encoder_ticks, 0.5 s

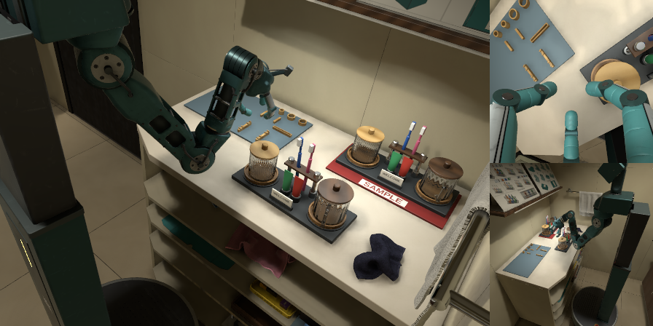R joints 22 27 135 39 -109 161, 493 -66 206, 32 5 -94, -84 -45 -31, 44, tips 0 -30 153, 26 15 153, -26 15 153. Torso joints 665. Base. Camera -263 -728 821, 57 52 -63, 72 -69 8
2293,2361,3589,2491,812,3876,44,0,-30,153,26,15,153,-26,15,153,665,0,0,2048

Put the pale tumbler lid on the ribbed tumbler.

2122,2416,3493,2425,793,3793,44,0,-30,153,26,15,153,-26,15,153,665,0,0,2048
